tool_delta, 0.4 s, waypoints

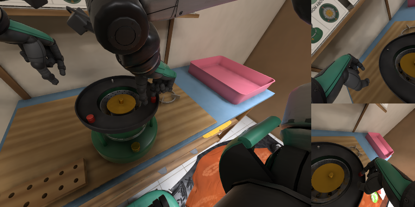R -2 210 239, -2 100 0, 52 1 85, 15, tips 15 25 124, 15 67 125, 6 43 74, -10 41 66, -21 39 59. L -255 176 269, 0 100 -1, 14 -1 -99, 17, tips 15 -25 124, 15 -69 126, 6 -43 74, -10 -40 66, -21 -39 60. Base. Head -29 37. Camera 453, 5 70 71, 100 -7 0

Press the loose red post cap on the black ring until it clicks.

R495501519504498500503t500500500i499506502m500500500r500500500l499500500 L500498500500500500500t500501500i500500500m500500500l500500500 B500500500
